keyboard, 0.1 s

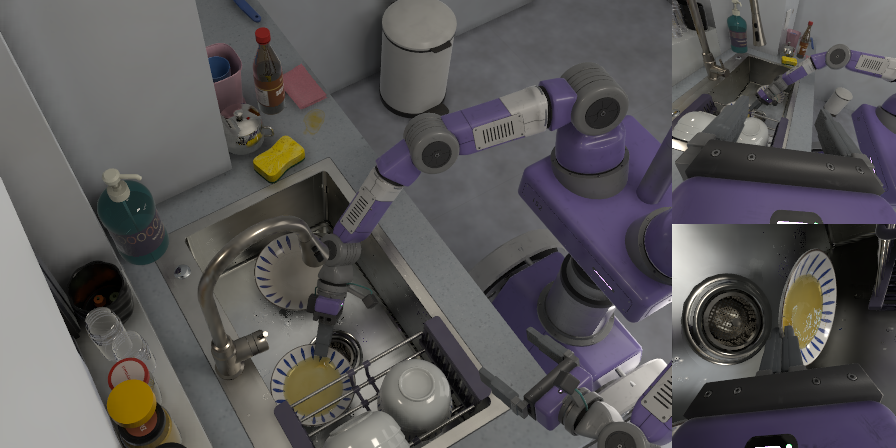R -56 1568 655, -18 65 -74, -15 -76 -63, 5. L 256 1156 468, -59 33 74, 78 -4 63, 94. Camera 1634, -1 85 53, 100 2 0

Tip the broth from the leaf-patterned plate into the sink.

R> r1 k1 x5
